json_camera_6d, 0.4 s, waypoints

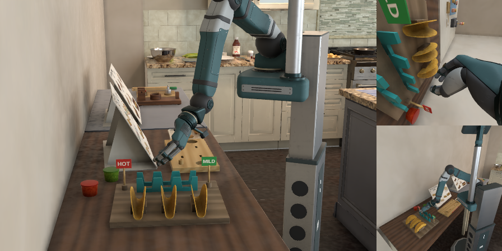R -89 103 1487, -74 66 10, 9 24 -97, 23, tips 15 28 125, 21 66 126, 4 66 125. Base. Camera 597, -1 -97 -25
{"arm": {"position": [-0.089, 0.103, 1.487], "rotation": [0.662, 0.708, 0.244, 0.094, 0.245, -0.965], "gripper": 0.023, "thumb": [0.015, 0.028, 0.125], "index": [0.021, 0.066, 0.126], "middle": [0.004, 0.066, 0.125]}, "base": [0.000, 0.000, 0.000]}

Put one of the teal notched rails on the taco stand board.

{"arm": {"position": [-0.089, 0.129, 1.494], "rotation": [0.663, 0.708, 0.244, 0.094, 0.245, -0.965], "gripper": 0.022, "thumb": [0.015, 0.028, 0.125], "index": [0.021, 0.066, 0.125], "middle": [0.004, 0.065, 0.126]}, "base": [0.000, 0.000, 0.000]}
